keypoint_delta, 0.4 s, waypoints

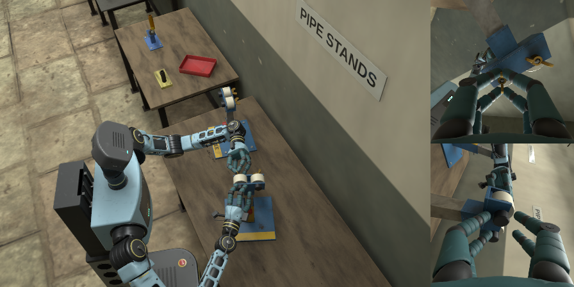R -6 1311 841, 32 -10 94, -28 -96 -1, 37, tips 19 -26 131, 19 27 131, -19 26 131, -19 -26 131. L -13 1315 930, 3 1 -100, 85 -53 2, 0, tips 18 5 130, 19 -8 131, -19 -6 130, -19 7 129. Base. Camera 2375, -6 77 63, 100 8 0

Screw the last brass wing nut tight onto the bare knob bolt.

R506499499499496499502505499t500499501i500500500m500500500r500500500 L500500501500499499500499499t499472482i500541465m500538468r500463470 B500500500
